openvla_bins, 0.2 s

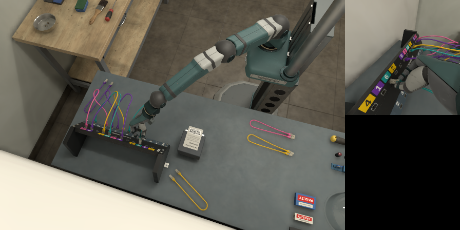R -160 108 1162, 7 86 50, -95 -9 29, 2, tips 15 34 125, 16 57 125, 6 44 64. Base. Camera 2090, -5 -38 -93

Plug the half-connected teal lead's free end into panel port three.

128 128 128 131 128 124 0 128 128 128 128 128 128 128 128 128 128 128 128
